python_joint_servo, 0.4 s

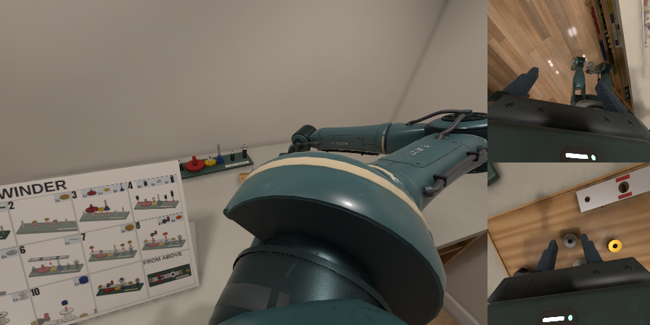R joints 81 133 -102 109 -103 55 42, 138 -659 47, 16 -27 -95, -87 -50 0, 45. L joints -3 124 33 118 -46 96 -138, 306 294 338, 0 0 -100, 0 -100 0, 110. Torso joints 346. Base. Head -66 34. Camera 66 -81 492, 34 -75 -56, -91 -41 0
right.servo_j([1.410, 2.317, -1.787, 1.910, -1.802, 0.967, 0.734])
right.gripper.move(0.045)
left.servo_j([-0.046, 2.158, 0.582, 2.063, -0.810, 1.678, -2.413])
left.gripper.move(0.110)
torso.move(0.346)
base.move(0.000, 0.000, 0.000)
head.move(-1.144, 0.597)

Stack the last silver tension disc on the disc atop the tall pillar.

right.servo_j([1.414, 2.306, -1.823, 1.899, -1.819, 0.937, 0.744])
